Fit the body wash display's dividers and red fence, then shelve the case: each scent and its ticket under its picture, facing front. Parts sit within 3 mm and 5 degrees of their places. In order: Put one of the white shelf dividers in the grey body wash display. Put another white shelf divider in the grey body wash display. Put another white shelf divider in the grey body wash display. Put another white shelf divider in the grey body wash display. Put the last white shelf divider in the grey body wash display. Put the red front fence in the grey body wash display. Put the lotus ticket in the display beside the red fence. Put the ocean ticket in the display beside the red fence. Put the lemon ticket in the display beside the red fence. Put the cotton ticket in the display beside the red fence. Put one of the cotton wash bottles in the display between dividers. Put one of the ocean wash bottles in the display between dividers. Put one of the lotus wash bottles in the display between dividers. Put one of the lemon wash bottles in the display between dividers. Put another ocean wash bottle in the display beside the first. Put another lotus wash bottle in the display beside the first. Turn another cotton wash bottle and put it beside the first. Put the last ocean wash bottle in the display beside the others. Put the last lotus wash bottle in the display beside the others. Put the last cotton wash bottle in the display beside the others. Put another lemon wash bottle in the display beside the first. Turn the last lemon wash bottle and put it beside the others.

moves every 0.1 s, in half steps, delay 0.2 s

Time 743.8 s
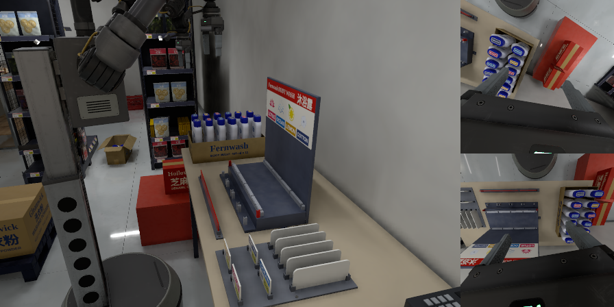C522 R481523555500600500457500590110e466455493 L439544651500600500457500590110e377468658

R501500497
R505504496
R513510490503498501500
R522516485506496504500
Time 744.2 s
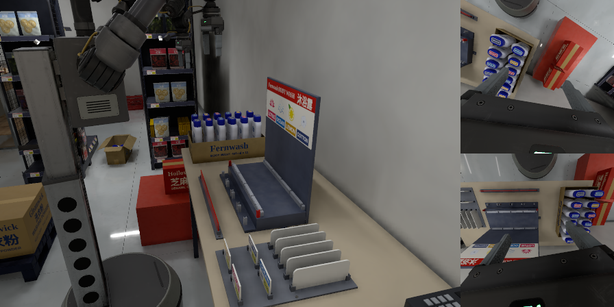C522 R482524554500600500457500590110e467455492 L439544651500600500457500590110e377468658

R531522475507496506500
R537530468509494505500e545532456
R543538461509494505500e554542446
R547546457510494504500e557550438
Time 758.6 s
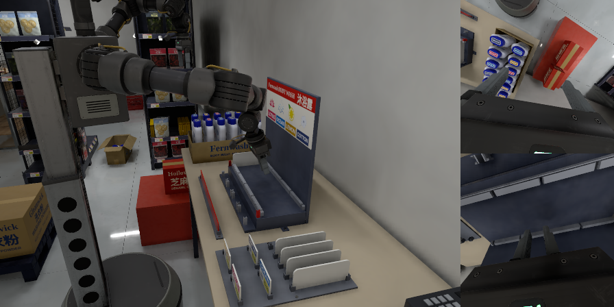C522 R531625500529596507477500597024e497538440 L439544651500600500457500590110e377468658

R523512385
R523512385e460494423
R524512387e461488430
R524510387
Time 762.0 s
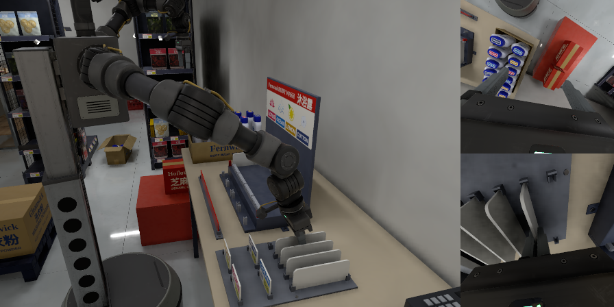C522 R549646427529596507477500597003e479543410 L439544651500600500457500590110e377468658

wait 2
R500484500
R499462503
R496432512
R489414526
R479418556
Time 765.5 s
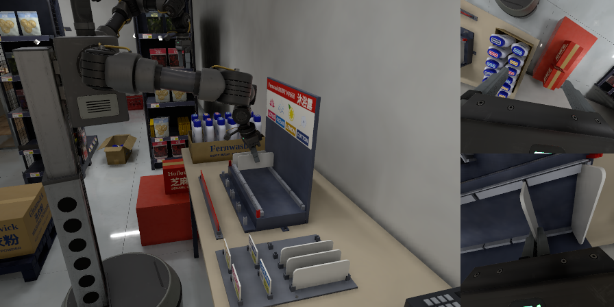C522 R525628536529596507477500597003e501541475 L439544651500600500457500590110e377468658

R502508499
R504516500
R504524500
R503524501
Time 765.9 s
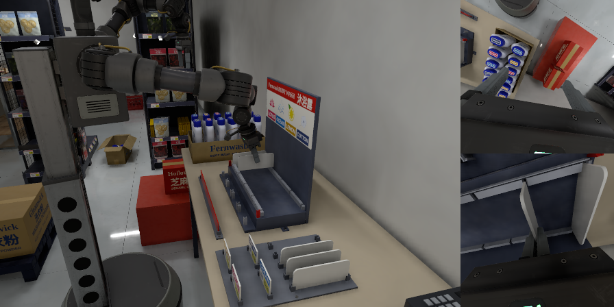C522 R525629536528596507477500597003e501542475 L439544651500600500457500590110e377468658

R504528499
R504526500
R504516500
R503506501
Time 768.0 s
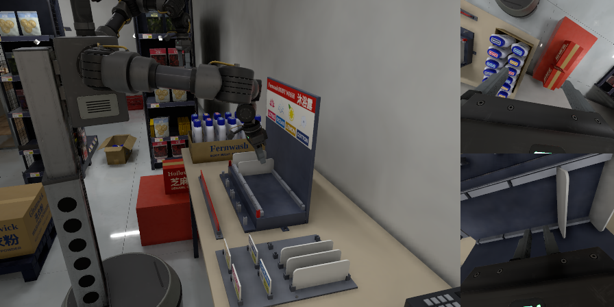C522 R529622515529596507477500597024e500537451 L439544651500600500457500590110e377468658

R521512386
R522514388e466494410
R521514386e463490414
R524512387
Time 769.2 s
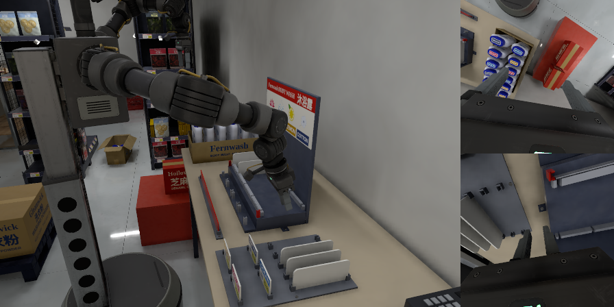C522 R542630446528596507477500597024e478536407 L439544651500600500457500590110e377468658

R520514395
R518510411
R512508433
R508504460
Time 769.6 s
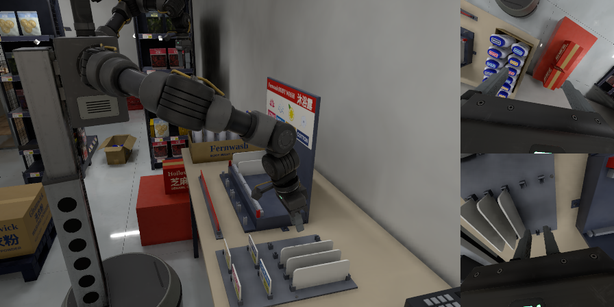C522 R546632424529596507477500597024e474536403 L439544651500600500457500590110e377468658

R504500483
hold
hold
hold
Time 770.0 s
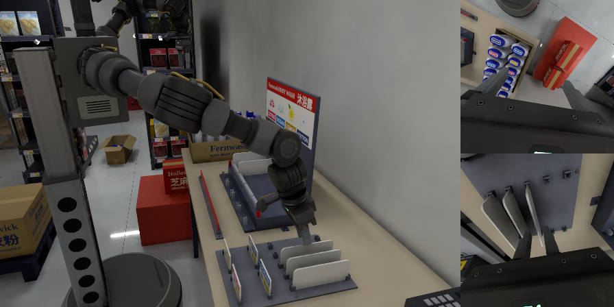C522 R547633416529596507477500597024e474537403 L439544651500600500457500590110e377468658

hold
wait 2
R503512501
R507526501
R513544501
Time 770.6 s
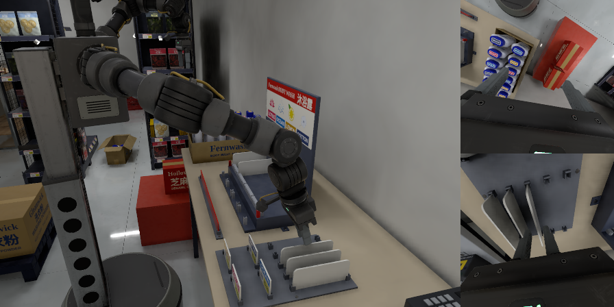C522 R548633417529596507477500597024e474537403 L439544651500600500457500590110e377468658

R518552501
R514548503
R510536503
R504518500
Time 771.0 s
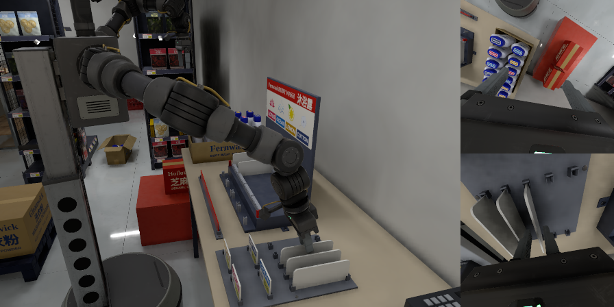C522 R550642417528596507477500597024e478543409 L439544651500600500457500590110e377468658

hold
hold
R500500500500500500476
hold
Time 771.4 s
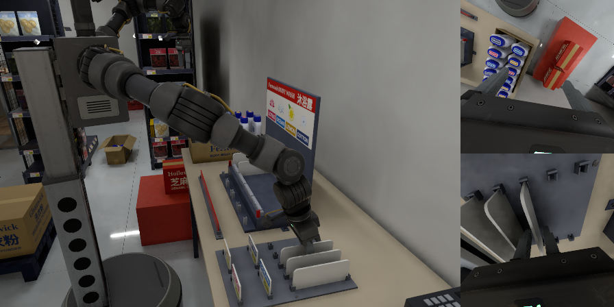C522 R551646417529596507477500597024e479545410 L439544651500600500457500590110e377468658

hold
hold
hold
hold
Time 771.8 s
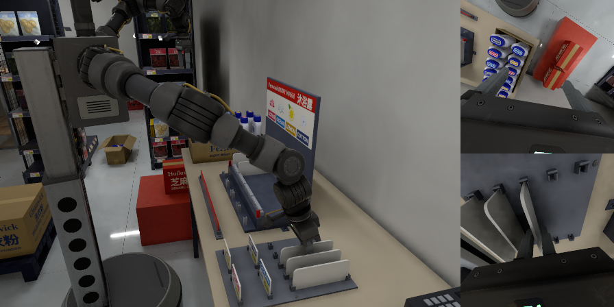C522 R551646417529596507477500597004e479545410 L439544651500600500457500590110e377468658

R500498500
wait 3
R500484500
R499464503e495472487
R496434510
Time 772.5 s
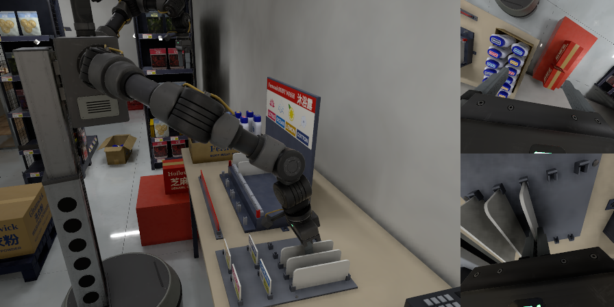C522 R551646417529596507477500597003e479544410 L439544651500600500457500590110e377468658

R490414523
R480418551
R470438581
R468462601
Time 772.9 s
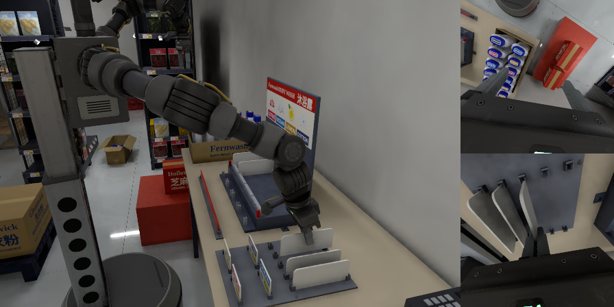C522 R550632420529595506478500597003e476536405 L439544651500600500457500590110e377468658

R471478609
R473490614e523494525
R473498614
R473500614
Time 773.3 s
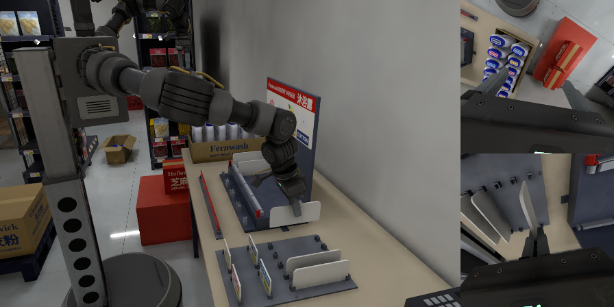C522 R544625440529596506477500597003e478534406 L439544651500600500457500590110e377468658

R472502613
R475500614
R474500612
R475500614e543506573
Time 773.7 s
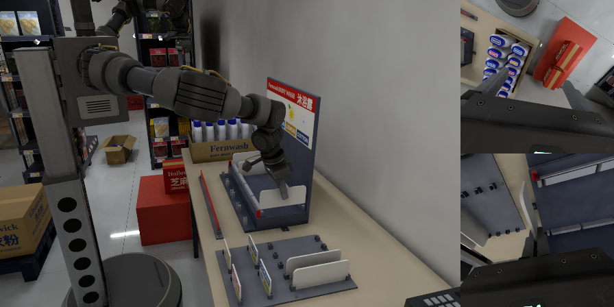C522 R539625463529596506478500597003e485535416 L439544651500600500457500590110e377468658

R474502612e542502578
R475500614
R474502612
R478504610
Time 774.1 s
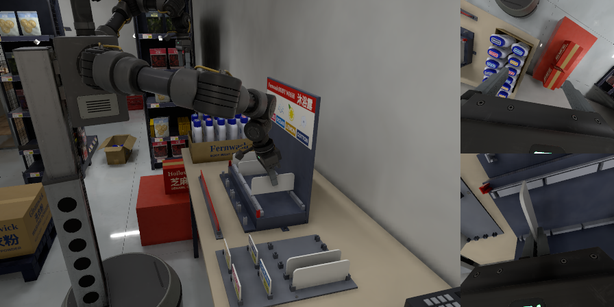C522 R533625489529596507477500597003e494537431 L439545651500600500457500590110e377468658

R484510604
R493510578
R499510552
R502508525
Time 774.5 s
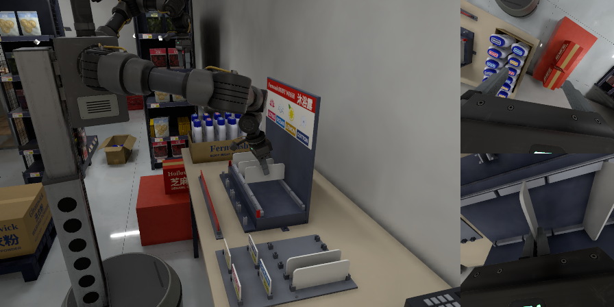C522 R530626508528596506477500597003e499540449 L439544651500600500457500590110e377468658

hold
R499500498
hold
hold
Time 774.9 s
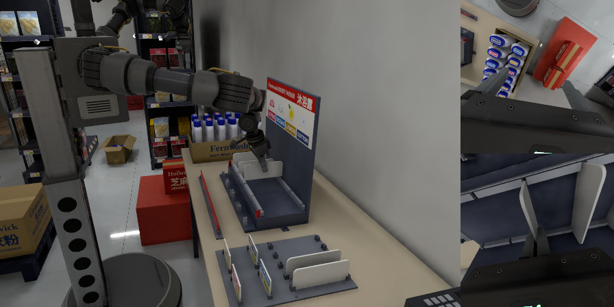C522 R530628513529596507477500597003e500541452 L439544651500600500457500590110e377468658

hold
hold
hold
R502508499
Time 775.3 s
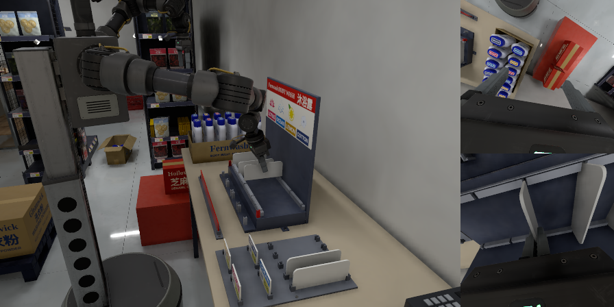C522 R530628513528596507477500597003e500541452 L439544651500600500457500590110e377468658

R504516500e500502506
R503524501
R501524502
R500526500
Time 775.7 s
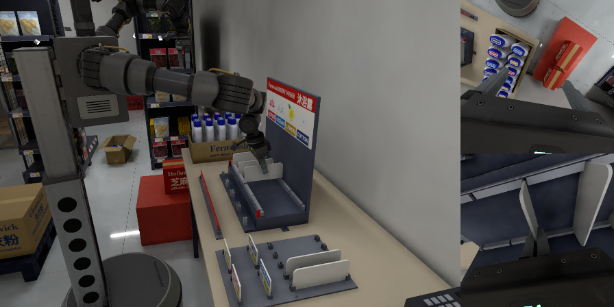C522 R531630513529596507478500597003e500541453 L439544651500600500457500590110e377468658

R502524499
R500516500
hold
hold
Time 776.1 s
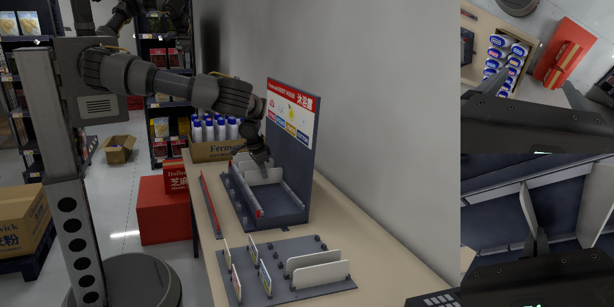C522 R531635513528596507478500597003e499544453 L439544651500600500457500590110e377468658

hold
R500502500500500500513
hold
hold
hold
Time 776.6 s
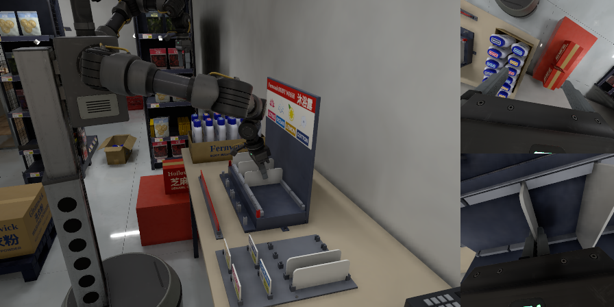C522 R531635513528596506478500597013e499544453 L439544651500600500457500590110e377468658

hold
hold
R500490500
R500476500
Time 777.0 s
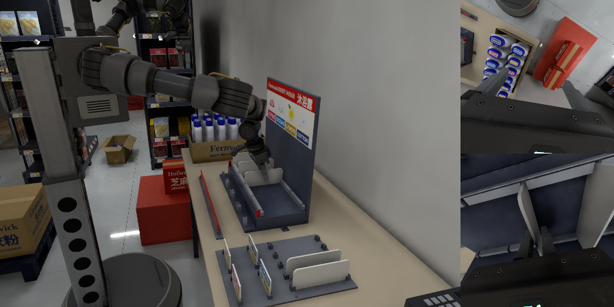C522 R531635513528596506477500597016e499544453 L439544651500600500457500590110e377468658

R501450497
R501424493
R506424467500500500508
R513456430e489468435
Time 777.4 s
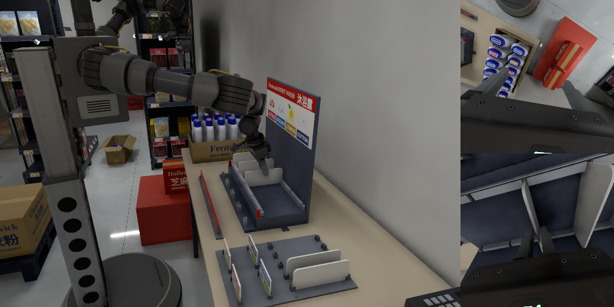C522 R531626512529596507477500597016e500540452 L439544651500600500457500590110e377468658

R519494397e478484414
R522510388
R521516386
R520516389
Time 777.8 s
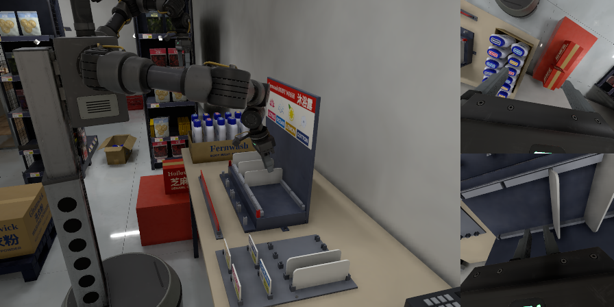C522 R534621495529596507477500597024e496535436 L439544651500600500457500590110e377468658

R521514390
R520512389
R521514390e461492436
R522514388
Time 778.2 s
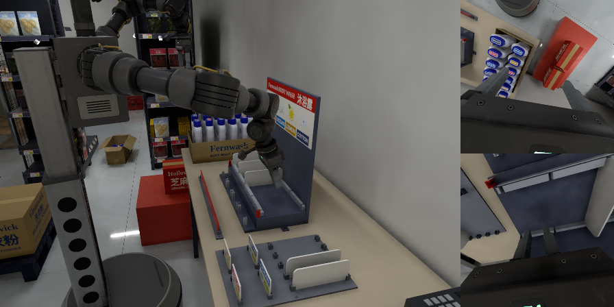C522 R538624473528596507477500597024e488536420 L439544651500600500457500590110e377468658

R520514389
R520514389
R520514389
R521514390
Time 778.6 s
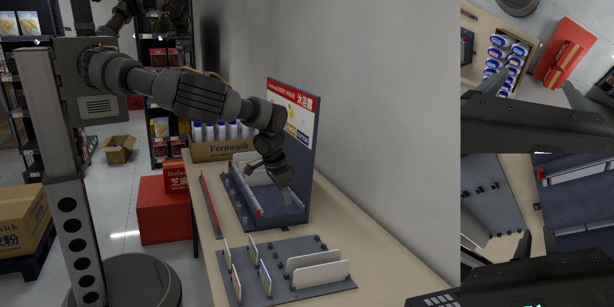C522 R542627450528596507477500597024e480535409 L439544651500600500457500590110e377468658

R521514390
R522516388
R521514390
R518514396
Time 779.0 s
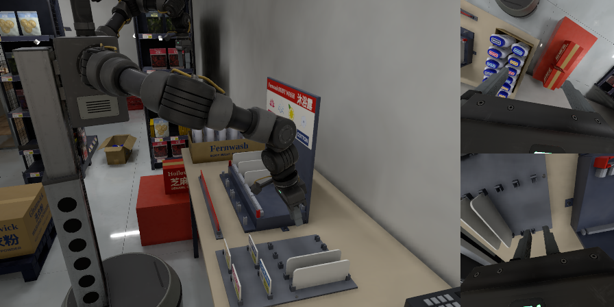C522 R546630427528596507477500597024e475536404 L439544651500600500457500590110e377468658

R516510412e498502501
R511508435e504500505
R509504464
R503502486
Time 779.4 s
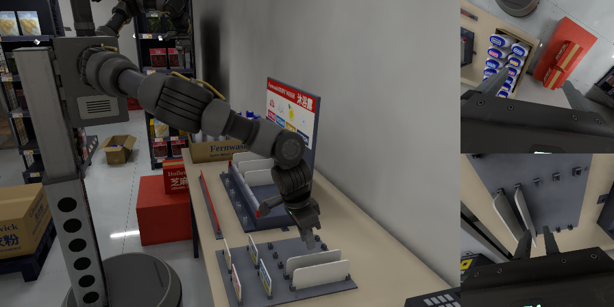C522 R549633409528596507477500597024e474537403 L439544651500600500457500590110e377468658

hold
hold
hold
hold
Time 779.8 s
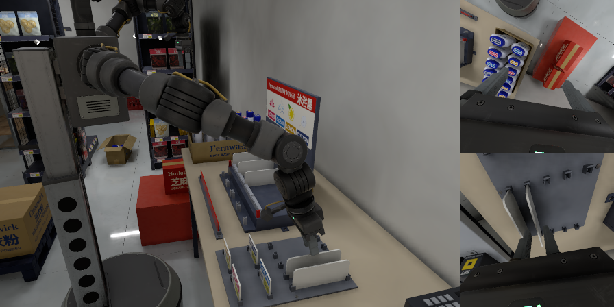C522 R549633407529596507477500597024e475537404 L439544651500600500457500590110e377468658

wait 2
R504512500
R508526499
R513544501
R516552502
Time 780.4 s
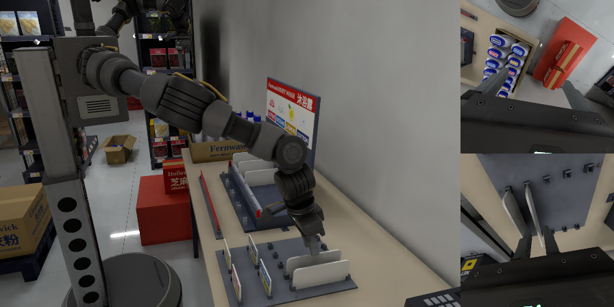C522 R551637407529596507477500597024e476538405 L439544651500600500457500590110e377468658

R514548503
R512534502
R505518502
hold
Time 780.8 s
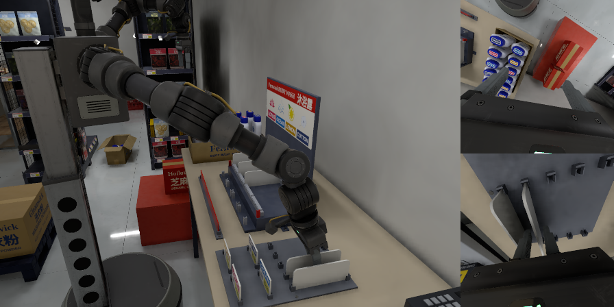C522 R553645407528596507477500597024e480545412 L439544651500600500457500590110e377468658

hold
R500498500500500500476
hold
hold
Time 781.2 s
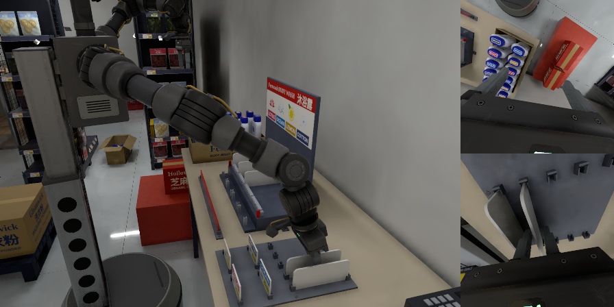C522 R553646407528596507477500597024e480546412 L439544651500600500457500590110e377468658

hold
hold
hold
hold
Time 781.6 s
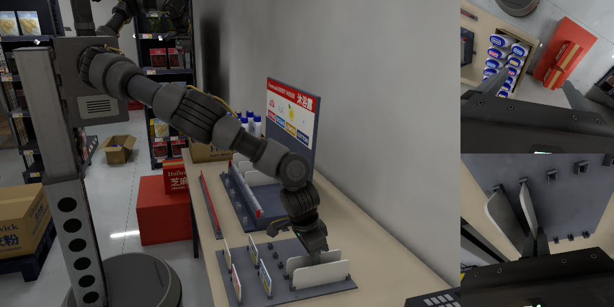C522 R553646407528596507477500597003e480546413 L439544651500600500457500590110e377468658

hold
R500484500
R500464500
R497434508
R492416523
R482420551
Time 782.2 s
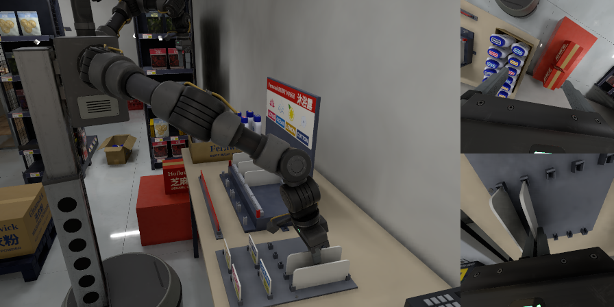C522 R553639408528596506477500597003e479542409 L439544651500600500457500590110e377468658

R471438578
R468460597e487472484
R469476605
R471490609
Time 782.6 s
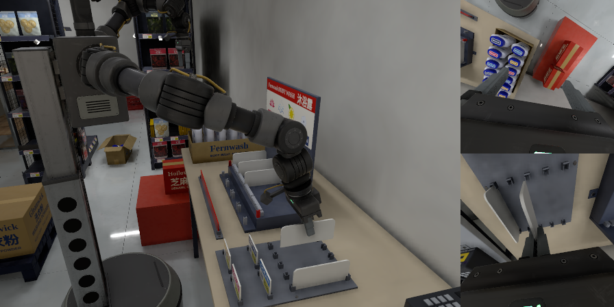C522 R549626422529596506477500597003e474534403 L439544651500600500457500590110e377468658

R474498612
R474500612
R476500611
R476500611e534504542
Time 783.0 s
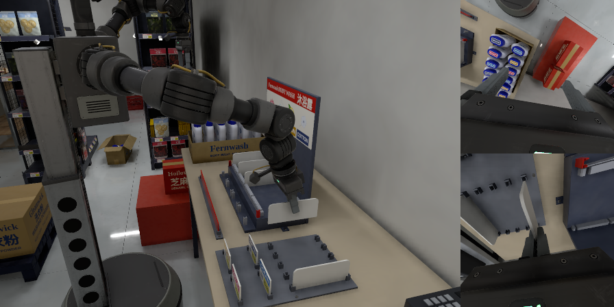C522 R543625444529596506478500597003e478534407 L439544651500600500457500590110e377468658

R474502612e541502553
R474502612
R476502611
R481504607
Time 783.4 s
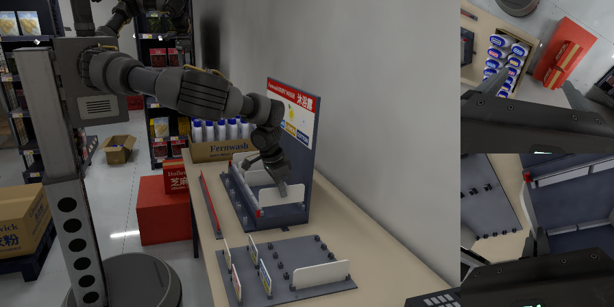C522 R538625466529596506477500597003e486535416 L439544651500600500457500590110e377469658

R485508601
R492512577
R499512550
R501508523
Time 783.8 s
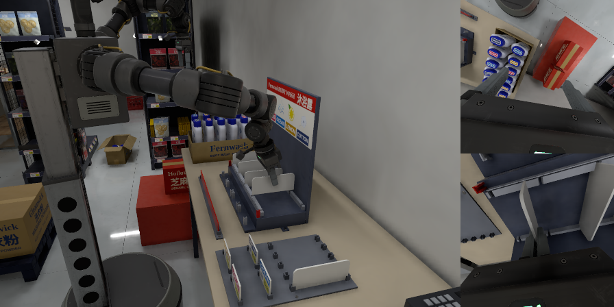C522 R535626486528596506477500597003e493538430 L439544651500600500457500590110e377469658

hold
hold
hold
hold
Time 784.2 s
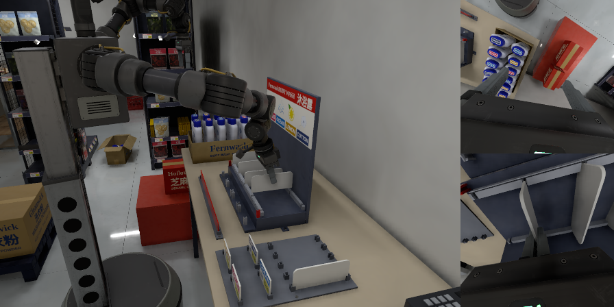C522 R536627489528596507477500597003e494538432 L439544651500600500457500590110e377469658

hold
hold
hold
R503508501
R504518500
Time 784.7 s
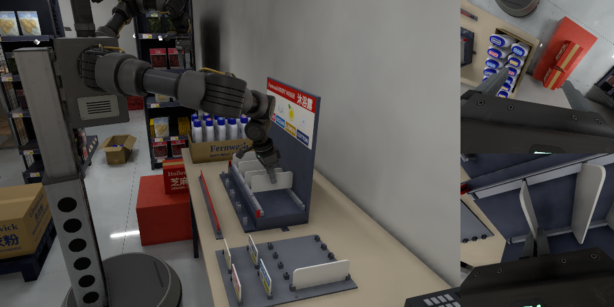C522 R536627489528596507477500597003e494538432 L439544651500600500457500590110e377469658

R504524500
R503524501
R503526501
R503526501e501508508
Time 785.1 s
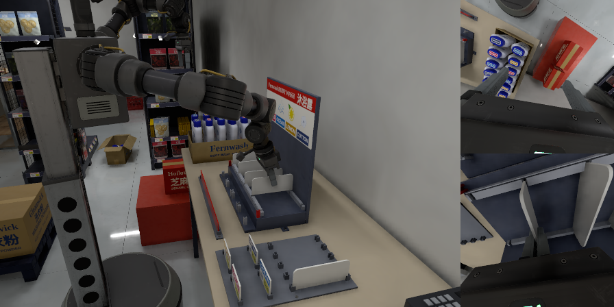C522 R536631489528596507477500597003e494541433 L439544651500600500457500590110e377469658

R503518501
hold
hold
hold
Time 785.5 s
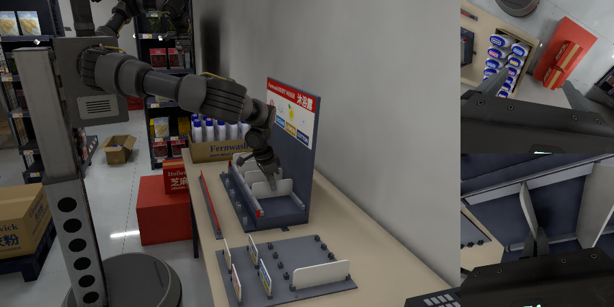C522 R536635489528596507477500597003e494542434 L439544651500600500457500590110e377468658

R503504501500500500513
hold
hold
R500500500
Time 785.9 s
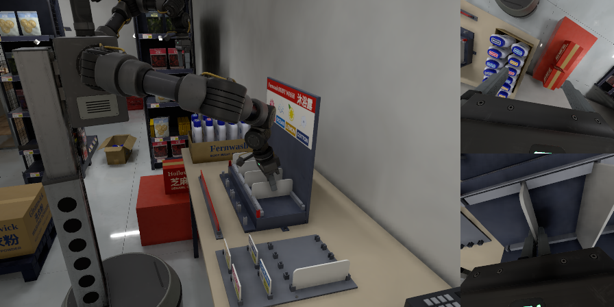C522 R536635489529596507478500597016e494542434 L439544651500600500457500590110e377468658

R498496501
R497482499
R499466498
R502438495
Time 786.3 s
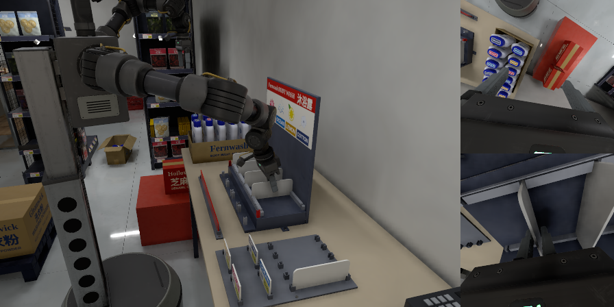C522 R536634490528596507477500597016e494541434 L439544651500600500457500590110e377468658

R504420488500500500508
R509438453
R513476415e473476438
R518504394
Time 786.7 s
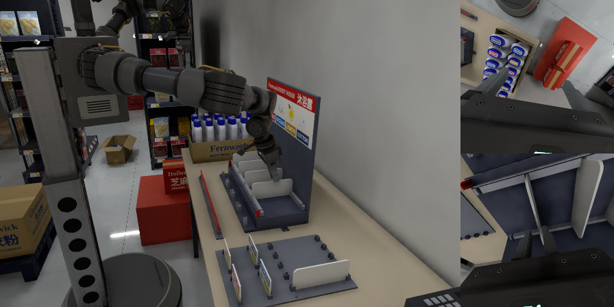C522 R537621486529596507477500597024e493535429 L439544652500600500457500590110e377468658

R520514389
R520518389
R519518391
R519516391
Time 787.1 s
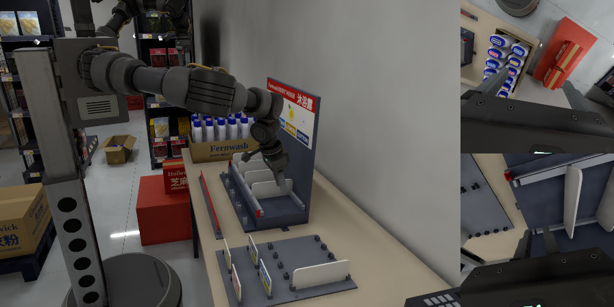C522 R541623464528596507477500597024e485534415 L439544651500600500457500590110e377469658

R519514391
R520516389e468496463
R521516390e476496473
R519516391
